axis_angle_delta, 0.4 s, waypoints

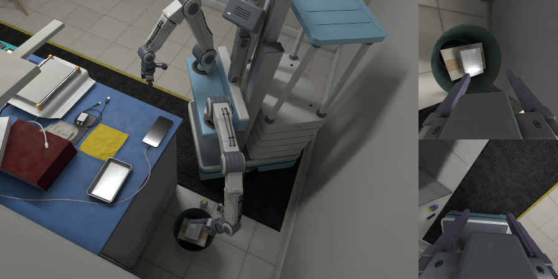R 586 -75 599, 0 0 -100, 0 -100 0, 80. L 431 635 365, 49 -28 -83, 71 -42 56, 80. Camera 568 924 1729, -18 -49 -86, -98 19 10

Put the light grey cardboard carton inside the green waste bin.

right position: 0.0 0.0 0.0
left position: 0.0 0.0 2.6; rotation: -0.78 -0.19 -0.60 0.4
